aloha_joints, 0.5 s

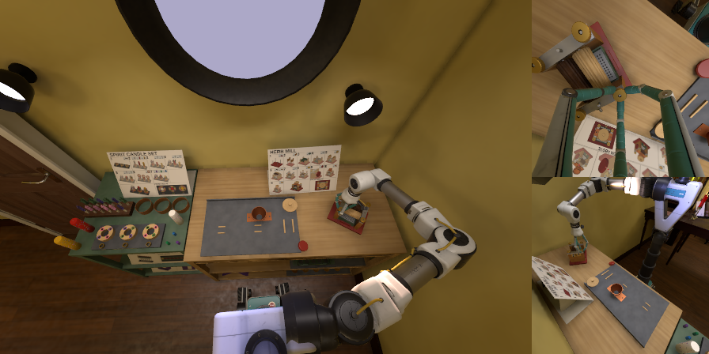R joints 86 72 -106 86 -90 70 107, 482 -452 128, 0 0 -100, 6 100 0, 20, tips 0 -16 198, 12 8 199, -16 10 199. Torso joints 524. Base. Camera 43 -18 1186, 54 -4 -84, -8 -100 -1
[1.499, 1.264, -1.853, 1.503, -1.573, 1.217, 1.872, 0.11, 0.000, -0.016, 0.198, 0.012, 0.008, 0.199, -0.016, 0.010, 0.199, 0.524, 0.000, 0.000, 0.000]

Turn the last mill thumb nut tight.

[1.502, 1.266, -1.848, 1.521, -1.589, 1.218, 2.000, 0.00, 0.000, -0.014, 0.199, 0.010, 0.010, 0.199, -0.014, 0.003, 0.200, 0.524, 0.000, 0.000, 0.000]
